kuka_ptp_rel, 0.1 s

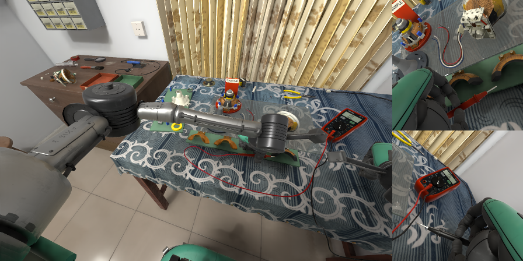R joints 55 78 -65 131 10 -77 86, 504 -336 71, 28 -26 -93, 87 -34 35, 0, tips 17 36 106, 19 54 108, 6 45 63, -10 43 56, -22 42 51. L joints 91 17 -95 103 48 -88 103, 481 -51 37, -11 -8 -99, -97 -22 12, 0, tips 19 -35 107, 19 -54 108, 6 -45 63, -10 -43 56, -22 -42 52. Torso joints 178. Base. Head 18 36. Camera 173 27 470, 63 25 -73, 30 -95 -7

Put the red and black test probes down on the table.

R: PTP_REL {A1 -0.15, A2 2.80, A3 0.69, A4 -1.71, A5 4.92, A6 5.55, A7 -0.08}
R: GRIP(0.4)
R: SET_thumb({thumb_x 0.0, thumb_y 1.0, thumb_z -0.5})
R: SET_index({index_x 0.5, index_y -1.0, index_z -0.5})
L: PTP_REL {A1 -1.04, A2 1.55, A3 -1.64, A4 2.72, A5 -4.50, A6 1.22, A7 2.43}
